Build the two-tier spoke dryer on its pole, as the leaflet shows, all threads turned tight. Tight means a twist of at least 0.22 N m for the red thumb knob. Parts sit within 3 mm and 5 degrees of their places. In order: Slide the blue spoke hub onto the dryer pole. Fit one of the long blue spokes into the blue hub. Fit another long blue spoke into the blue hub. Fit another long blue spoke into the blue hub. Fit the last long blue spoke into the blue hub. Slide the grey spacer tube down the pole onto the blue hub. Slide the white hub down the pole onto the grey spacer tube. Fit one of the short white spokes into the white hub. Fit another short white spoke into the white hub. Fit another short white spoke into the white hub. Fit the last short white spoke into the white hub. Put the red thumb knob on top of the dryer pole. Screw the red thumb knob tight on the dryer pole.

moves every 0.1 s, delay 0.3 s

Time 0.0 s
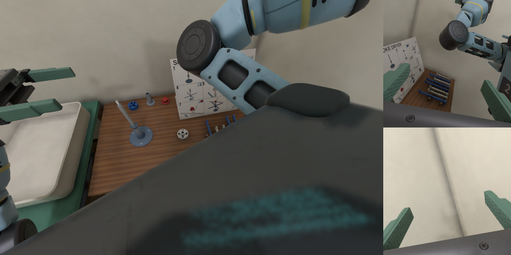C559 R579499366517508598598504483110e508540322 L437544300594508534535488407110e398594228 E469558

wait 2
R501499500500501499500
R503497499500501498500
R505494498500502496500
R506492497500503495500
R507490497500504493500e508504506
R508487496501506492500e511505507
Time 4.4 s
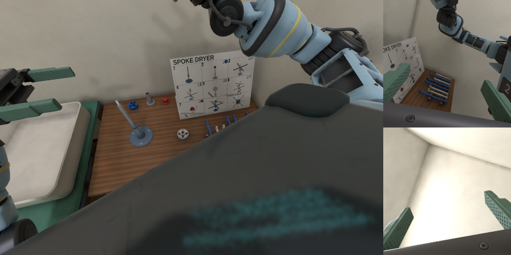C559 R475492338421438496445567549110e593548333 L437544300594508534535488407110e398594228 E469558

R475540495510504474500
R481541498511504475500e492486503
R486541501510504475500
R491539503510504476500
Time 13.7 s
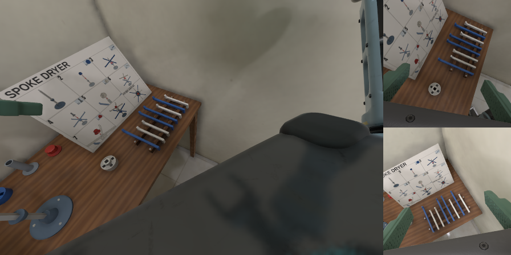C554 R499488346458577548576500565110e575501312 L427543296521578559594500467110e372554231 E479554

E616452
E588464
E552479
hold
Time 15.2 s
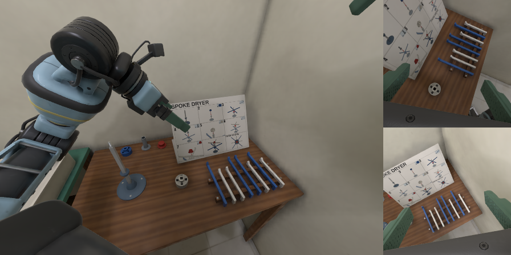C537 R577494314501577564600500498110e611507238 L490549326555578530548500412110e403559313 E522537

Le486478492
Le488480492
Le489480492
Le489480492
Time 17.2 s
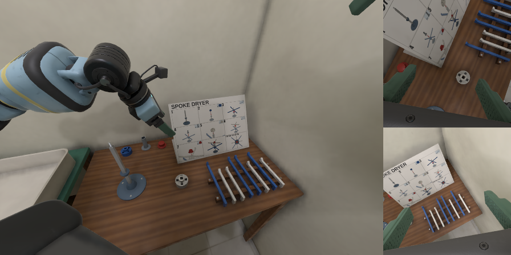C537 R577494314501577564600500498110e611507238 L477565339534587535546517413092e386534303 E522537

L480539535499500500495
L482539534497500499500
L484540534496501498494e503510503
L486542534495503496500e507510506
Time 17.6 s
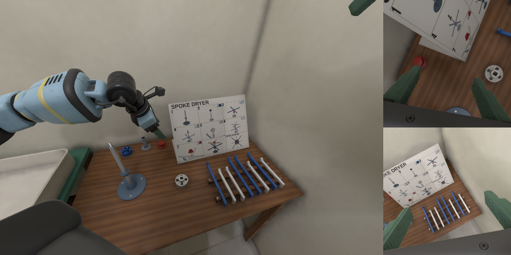C537 R577494314501577564600500498110e611507238 L467582354526590536545522413079e384541302 E522537

L488542533494504494495
L490541532493503494500
L491538530493503494497
L493532525495503495500
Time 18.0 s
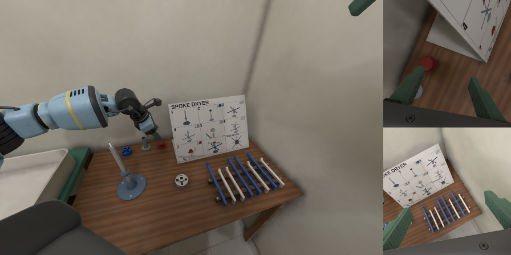C537 R577494314501577564600500497110e611507238 L458603371530591529543514411063e386548304 E522537

L494524519497503496500
L497513510498501498500
hold
hold
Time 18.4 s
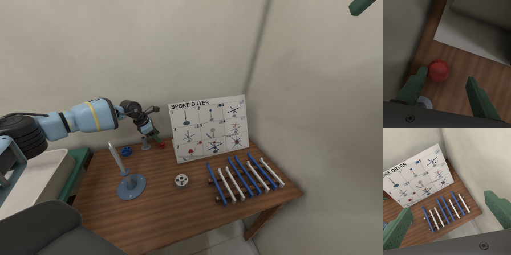C537 R577494314501577564600500497110e611507238 L454618383539590518539502408060e394555309 E522537

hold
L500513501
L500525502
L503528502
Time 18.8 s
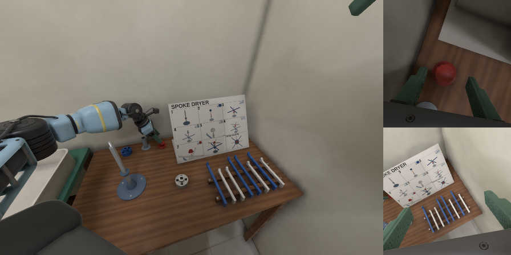C537 R577494314501577564600500497110e611507238 L454620384540590517539500408060e395556310 E522537

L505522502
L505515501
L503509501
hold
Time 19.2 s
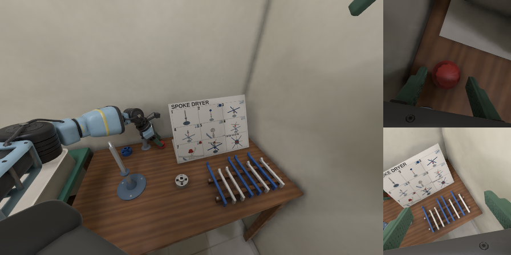C537 R577494314501577564600500498110e611507238 L455629385540590517539500408060e398561311 E522537

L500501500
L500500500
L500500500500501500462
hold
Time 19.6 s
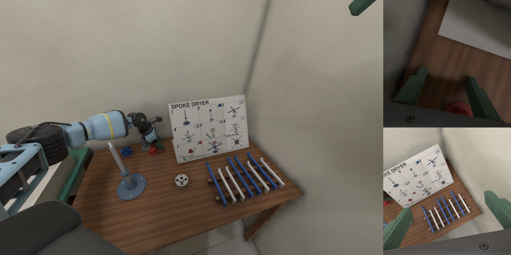C537 R577494314501577564600500497110e611507238 L456633385540590517539500408060e399562311 E522537

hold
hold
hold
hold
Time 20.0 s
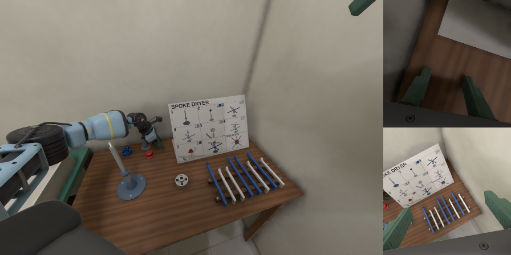C537 R577494314501577564600500498110e611507238 L456633385540590517538500408034e399562311 E522537

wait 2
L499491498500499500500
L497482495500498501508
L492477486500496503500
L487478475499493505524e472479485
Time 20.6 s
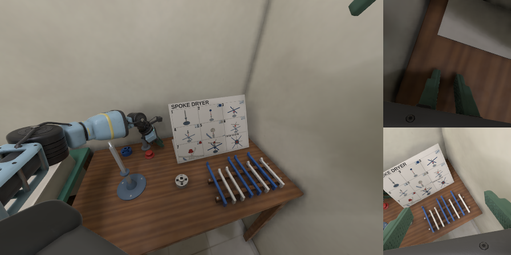C537 R577494314501577564600500498110e611507238 L456632385540590517539500408022e399561311 E522537

L480483467499487504500e464481477
L475489464500482501516e461486472
L473495470500482498500
L476499480500484496500
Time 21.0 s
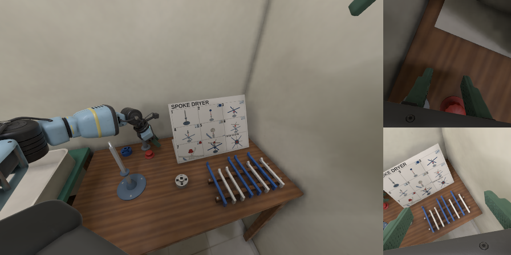C537 R577494314501577564600500498110e611507238 L450623375533592521549502413047e387554305 E522537

L486500490500490497500
hold
hold
hold
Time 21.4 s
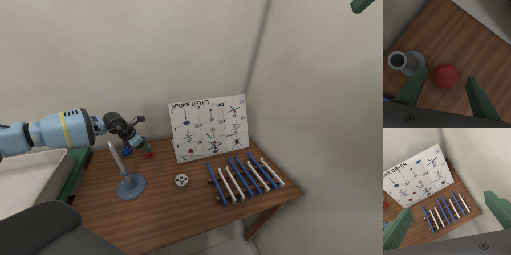C537 R577493314501577564600500498110e611507238 L441621365530591529568501426060e375551294 E522537

L501511500
L502521500499500500500
L504524502
L504521504
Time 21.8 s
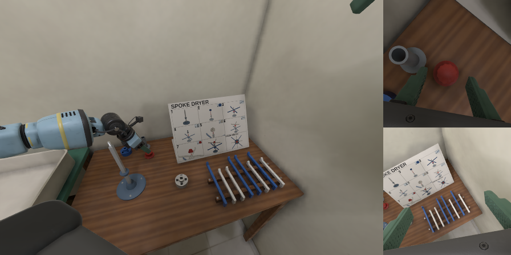C537 R577494314501577564600500498110e611507238 L441621365531591529568501427060e375551294 E522537

L504516503
L502510501
hold
hold
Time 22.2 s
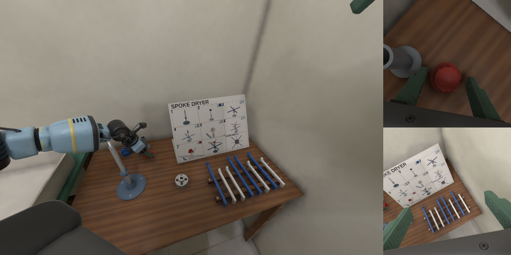C537 R577494314501577564600500497110e611507238 L442631366530591528568500427060e378554297 E522537

L500500500500500500462
hold
hold
hold
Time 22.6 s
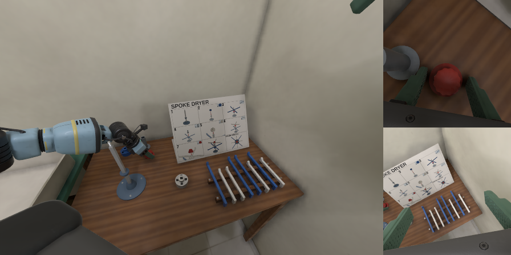C537 R577494314501577564600500498110e611507238 L443633367530591528568500427059e379555297 E522537

hold
hold
hold
hold
